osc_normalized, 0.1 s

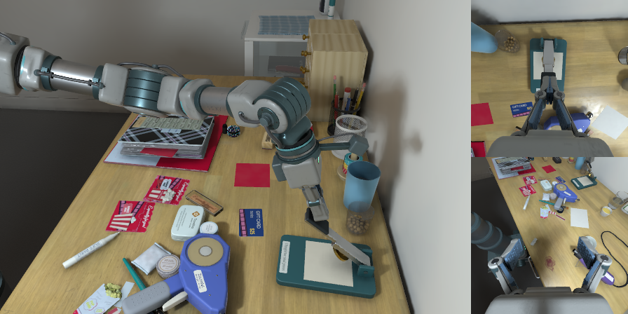R 322 -249 259, 25 78 -57, 97 -24 9, 96. L 734 246 151, 36 4 -93, 15 -99 2, 0. Camera 771 -257 633, -29 75 -59, 94 35 -2

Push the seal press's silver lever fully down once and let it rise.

[0.000, 0.000, 0.000, 0.000, 0.000, 0.000, -1.00, -0.047, -0.009, -0.072, 0.000, 0.000, 0.000, 1.00]
